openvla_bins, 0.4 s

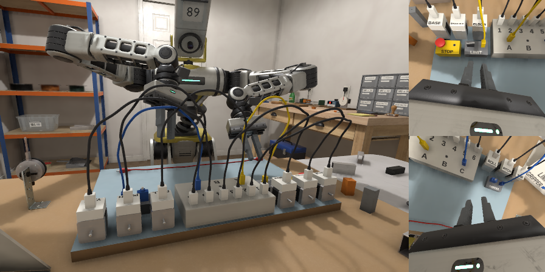R -97 -6 541, 3 97 -22, -62 -16 -77, 22. L 147 56 622, 19 87 -45, -98 14 -14, 18. Base. Camera 285, 3 -97 -22

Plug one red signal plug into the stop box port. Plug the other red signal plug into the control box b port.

107 131 144 145 97 153 50 135 118 155 169 166 115 50 128 128 128
